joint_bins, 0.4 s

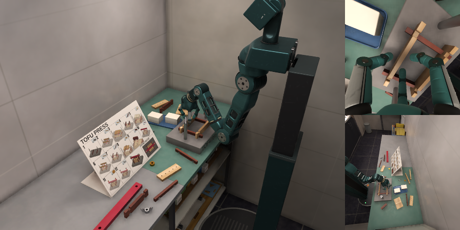R joints 20 9 130 5 -95 162, 430 -143 97, 5 -17 -98, -100 5 -6, 43, tips 0 -33 153, 24 14 153, -24 14 153. Torso joints 681. Base. Camera -165 1155 1001, 41 -75 -53, -88 -47 -1

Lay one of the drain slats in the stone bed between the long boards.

128 132 131 128 120 129 74 128 128 128 128 128 128 128 128 128 128 128 128 128
